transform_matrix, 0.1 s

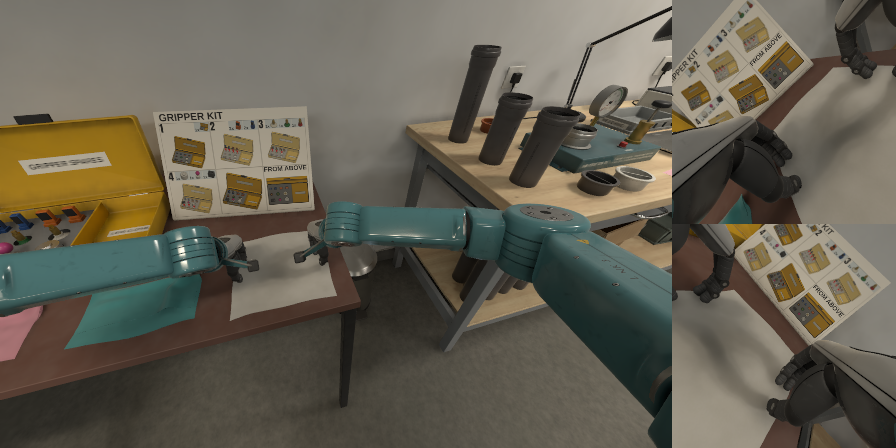R 597 -88 15, 4 1 -100, 99 12 4, 23, tips 15 29 123, 21 65 125, 4 68 125. L 596 104 15, 4 -1 -100, -99 9 -4, 25, tips 15 -28 124, 21 -68 126, 4 -68 125. Base. Head -14 41. Camera 169 -21 498, 73 -19 -66, -25 -97 0
right matrix: -0.117 0.992 0.043 0.597 0.993 0.117 0.009 -0.088 0.004 0.043 -0.999 0.015; gripper: 0.023; thumb: 0.015 0.029 0.123; index: 0.021 0.065 0.125; middle: 0.004 0.068 0.125
left matrix: -0.090 -0.995 0.043 0.596 -0.996 0.090 -0.007 0.104 0.003 -0.044 -0.999 0.015; gripper: 0.025; thumb: 0.015 -0.028 0.124; index: 0.021 -0.068 0.126; middle: 0.004 -0.068 0.125
base: 0.000 0.000 0.000
head: -0.250 0.720

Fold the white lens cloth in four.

right matrix: -0.117 0.992 0.044 0.598 0.993 0.117 0.008 -0.089 0.002 0.045 -0.999 0.012; gripper: 0.018; thumb: 0.015 0.034 0.123; index: 0.021 0.062 0.124; middle: 0.004 0.066 0.124
left matrix: -0.089 -0.995 0.041 0.595 -0.996 0.089 -0.004 0.105 0.001 -0.042 -0.999 0.010; gripper: 0.007; thumb: 0.016 -0.043 0.120; index: 0.020 -0.059 0.123; middle: 0.004 -0.065 0.123
head: -0.252 0.720
